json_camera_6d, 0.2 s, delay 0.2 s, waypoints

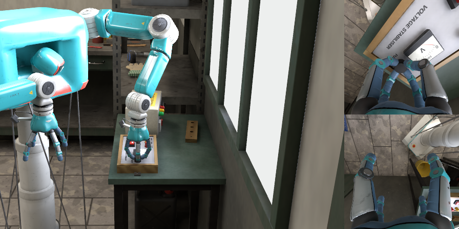R -397 113 1463, -3 93 36, 65 -25 72, 126, tips 0 -73 123, 72 0 123, 0 72 123, -72 0 123. L -126 157 1729, -2 93 36, -5 -36 93, 18, tips 0 15 121, 18 0 122, 0 -17 122, -14 0 121. Base. Camera 815, 3 -93 -35
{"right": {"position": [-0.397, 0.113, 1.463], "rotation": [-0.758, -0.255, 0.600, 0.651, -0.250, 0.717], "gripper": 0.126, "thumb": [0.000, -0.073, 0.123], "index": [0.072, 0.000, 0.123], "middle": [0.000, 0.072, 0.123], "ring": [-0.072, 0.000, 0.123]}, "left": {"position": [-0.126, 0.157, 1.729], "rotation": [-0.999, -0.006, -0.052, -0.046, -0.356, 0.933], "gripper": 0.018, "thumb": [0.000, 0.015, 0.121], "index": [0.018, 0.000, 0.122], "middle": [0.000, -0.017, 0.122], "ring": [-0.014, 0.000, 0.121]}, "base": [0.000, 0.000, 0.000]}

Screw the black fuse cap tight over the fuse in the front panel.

{"right": {"position": [-0.397, 0.114, 1.463], "rotation": [-0.758, -0.254, 0.600, 0.651, -0.250, 0.717], "gripper": 0.126, "thumb": [0.000, -0.073, 0.123], "index": [0.072, 0.000, 0.123], "middle": [0.000, 0.072, 0.123], "ring": [-0.072, 0.000, 0.123]}, "left": {"position": [-0.126, 0.160, 1.729], "rotation": [-0.962, -0.119, 0.247, 0.273, -0.334, 0.902], "gripper": 0.002, "thumb": [0.001, -0.012, 0.102], "index": [-0.022, -0.002, 0.087], "middle": [0.002, 0.023, 0.088], "ring": [0.019, -0.002, 0.094]}, "base": [0.000, 0.000, 0.000]}
